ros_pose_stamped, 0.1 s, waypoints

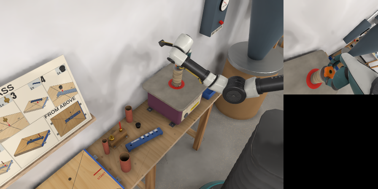R 607 -246 339, 0 1 -100, 29 -96 -1, 33, tips 15 23 124, 24 71 125, 6 70 125, -10 40 62, -21 40 55. Base. Camera 242 673 1099, 39 -58 -72, -84 -54 -2
pose: {position: {x: 0.6065, y: -0.2465, z: 0.3386}, orientation: {x: -0.989, y: -0.149, z: -0.003, w: 0.005}}
gripper: {position: 0.0327}
thumb: {thumb_x: 0.0153, thumb_y: 0.0231, thumb_z: 0.1241}
index: {index_x: 0.0239, index_y: 0.0713, index_z: 0.1253}
middle: {middle_x: 0.0062, middle_y: 0.0704, middle_z: 0.1250}
ring: {ring_x: -0.0097, ring_y: 0.0400, ring_z: 0.0618}
little: {little_x: -0.0209, little_y: 0.0401, little_z: 0.0555}
base: {forward: 0.0000, left: 0.0000, turn_left: 0.000}

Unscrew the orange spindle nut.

pose: {position: {x: 0.6061, y: -0.2474, z: 0.3389}, orientation: {x: -0.814, y: -0.581, z: -0.003, w: 0.003}}
gripper: {position: 0.0186}
thumb: {thumb_x: 0.0174, thumb_y: 0.0545, thumb_z: 0.1131}
index: {index_x: 0.0218, index_y: 0.0527, index_z: 0.1203}
middle: {middle_x: 0.0060, middle_y: 0.0544, middle_z: 0.1191}
ring: {ring_x: -0.0097, ring_y: 0.0404, ring_z: 0.0576}
little: {little_x: -0.0209, little_y: 0.0399, little_z: 0.0535}
base: {forward: -0.0002, left: 0.0001, turn_left: 0.000}
